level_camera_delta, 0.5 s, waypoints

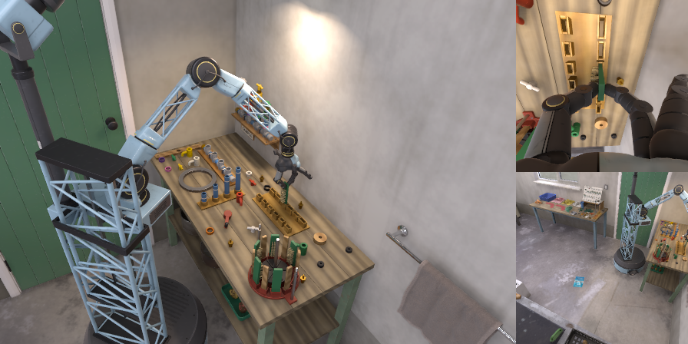R 193 1132 1444, 6 100 4, 85 -7 52, 4, tips 0 -16 175, 30 120 161, 0 11 177, -30 122 159. Base. Camera 1291, 3 59 80, 100 -5 0

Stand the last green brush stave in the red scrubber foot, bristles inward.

R500473496500501500496t500527486i500489508m500461476r500485511 B500500500
